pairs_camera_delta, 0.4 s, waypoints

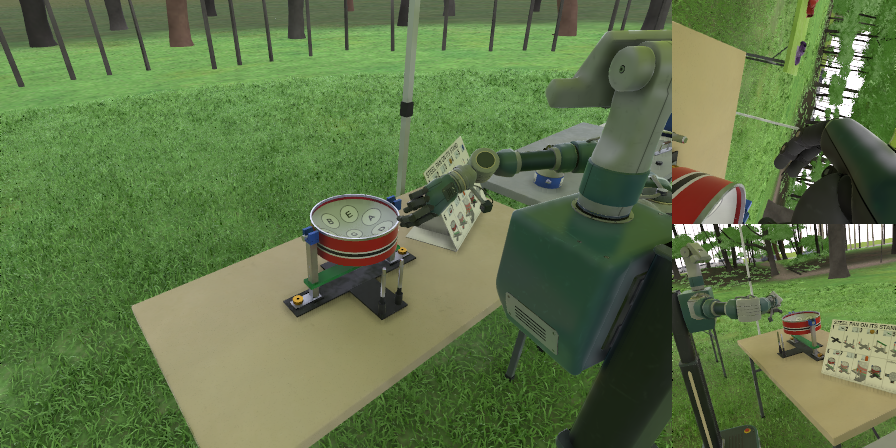R 176 -23 1022, -81 31 50, -33 47 -82, 46, tips 15 17 124, 24 77 125, 6 78 125, -10 41 65, -21 39 59. Base. Camera 822, -1 -85 -52

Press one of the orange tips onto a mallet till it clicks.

position x=+0 y=+0 z=+1 rotation rx=-0.1 ry=+0.0 rz=-0.1 grip=+4 thumb thumb_x=+0 thumb_y=-2 thumb_z=+0 index index_x=+0 index_y=+1 index_z=+1 middle middle_x=+0 middle_y=+1 middle_z=+0 ring ring_x=+0 ring_y=+0 ring_z=+1 little little_x=+0 little_y=+0 little_z=+2 | base forward=+61 left=-33 turn_left=+11.5
